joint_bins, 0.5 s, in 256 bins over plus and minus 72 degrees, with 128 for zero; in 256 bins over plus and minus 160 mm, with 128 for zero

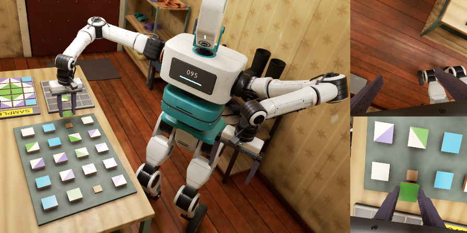R joints 112 88 -121 108 -92 81 -40, 366 -469 62, 1 0 -100, 86 -51 0, 45. L joints -23 127 29 118 -60 76 -139, 374 303 216, 0 0 -100, 0 -100 0, 128. Torso joints 324. Base. Camera 1168 379 971, -74 -30 -60, -49 86 17

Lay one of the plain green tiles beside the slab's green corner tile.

127 157 141 122 121 141 99 70 128 128 128 128 128 128 128 255 128 128 128 128
